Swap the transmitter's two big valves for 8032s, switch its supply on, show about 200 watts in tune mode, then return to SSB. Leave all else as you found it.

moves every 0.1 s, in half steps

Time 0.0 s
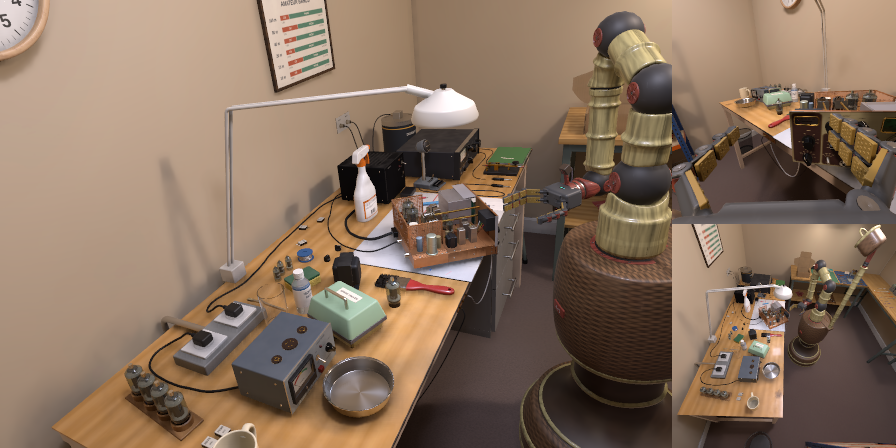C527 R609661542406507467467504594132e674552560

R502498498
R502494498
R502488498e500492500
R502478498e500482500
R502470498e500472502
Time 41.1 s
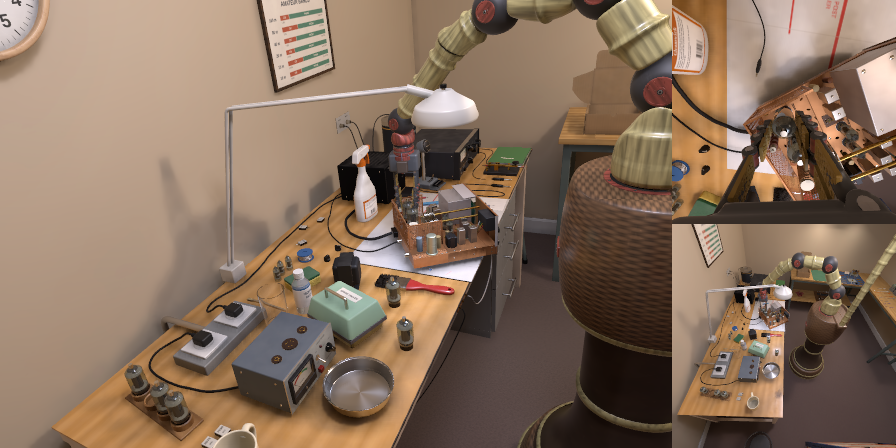C527 R536666588500600500595500468037e590524534

hold
R500492498
R500484498
R500476498
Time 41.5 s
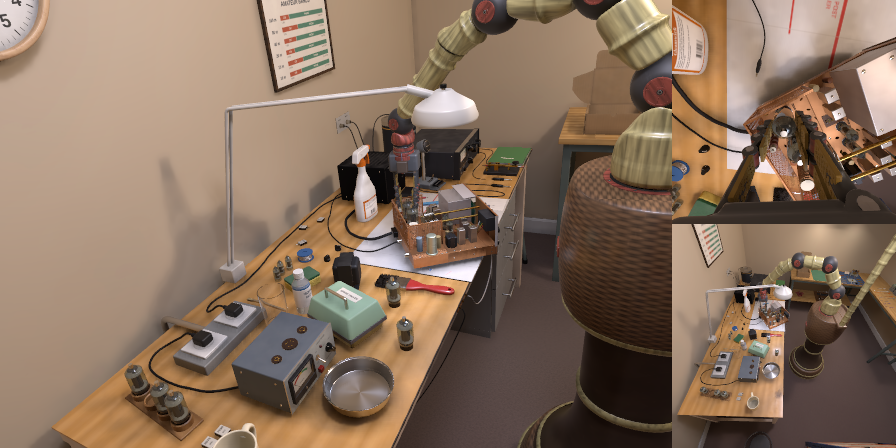C527 R536666588500600500595500468036e590523533

R500464498
R500442498
R503434495
R501420496
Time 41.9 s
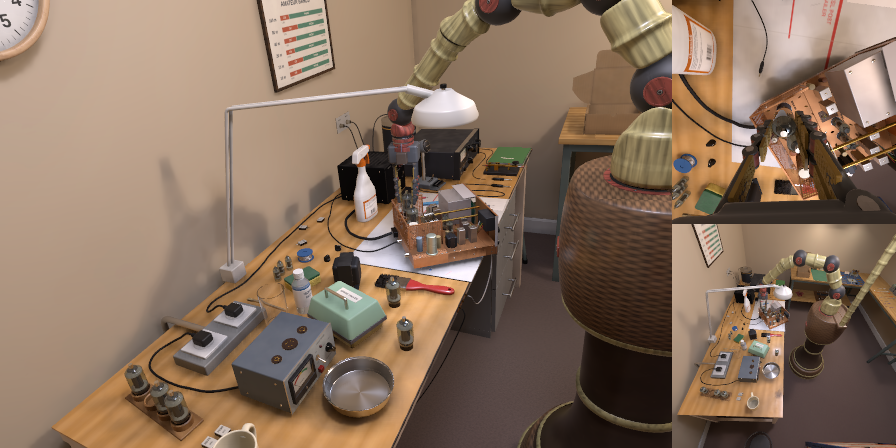C527 R536657588500600500595500468036e592518532

R501408496498500502500
R507410481495502509500e531450479
R519430458489506520500e547452476
R536450427481516530500
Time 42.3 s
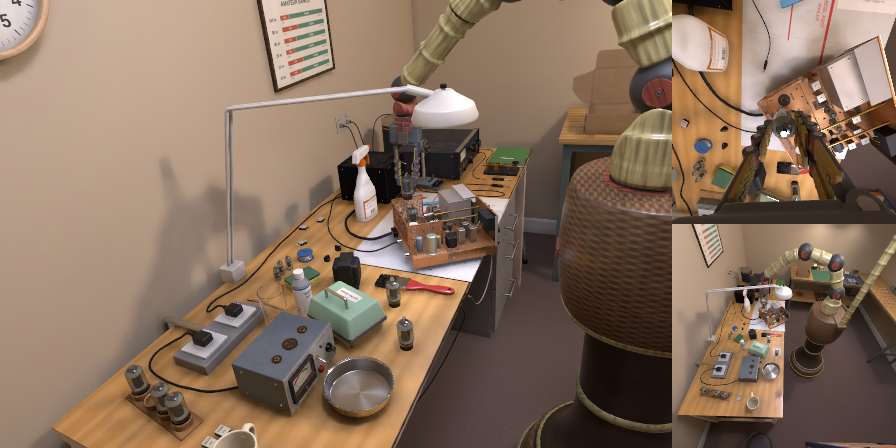C527 R537641585493600497594505466036e600506526

R547460405474526537500
R556474385472532537500
R559484379473534535500
R558492373479532530500
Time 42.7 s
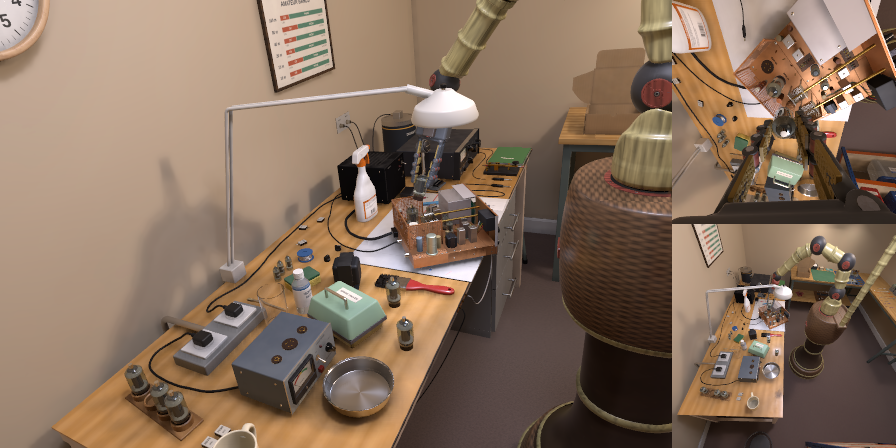C527 R547636565467593485582520446036e616495517

R553498371484530527500
R547506368489526520500
R539514368492520515500
R530524367495512509500
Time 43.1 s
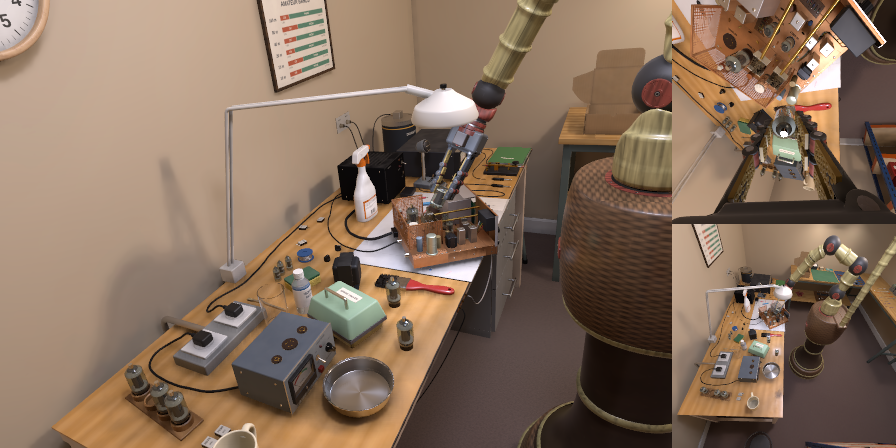C527 R556637539450586486566527430036e629492500

R524530368
R518534367500498498500
R513536370501492496500
R506538369503484493500
